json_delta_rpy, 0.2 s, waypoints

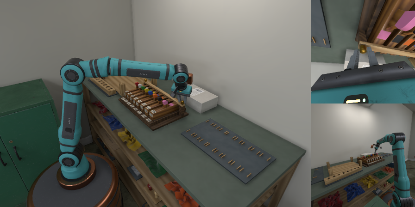R 207 -717 983, 33 -13 -93, 36 93 0, 26. Base. Camera -887 -622 1610, 86 6 -51, 6 -100 -1

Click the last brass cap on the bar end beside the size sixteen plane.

{"arm": {"position": {"x": 1.0, "y": 0.5, "z": 7.2}, "rotation": {"roll": 4.1, "pitch": 11.0, "yaw": 0.4}}, "base": {"forward": 0.0, "left": -0.1, "turn_left": 0.0}}
